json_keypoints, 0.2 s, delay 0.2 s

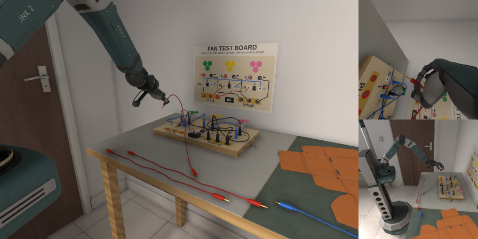R 741 -77 147, 52 -55 -66, 79 61 11, 0, tips 18 37 106, 20 55 108, 7 45 63. Base. Camera -124 -415 364, 90 30 -31, 31 -95 -3
{"arm": {"points": [679.6, -10.9, 225.8, 733.5, -82.7, 145.6, 749.3, -70.6, 147.9], "thumb": [17.7, 36.5, 105.7], "index": [20.4, 55.5, 107.8], "middle": [6.5, 44.8, 62.9]}, "base": [0.0, 0.0, 0.000]}

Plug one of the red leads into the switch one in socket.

{"arm": {"points": [705.9, -41.7, 169.9, 766.8, -126.0, 109.1, 782.1, -112.6, 109.2], "thumb": [19.7, 49.6, 98.2], "index": [20.9, 43.2, 100.2]}, "base": [0.1, 0.0, 0.000]}
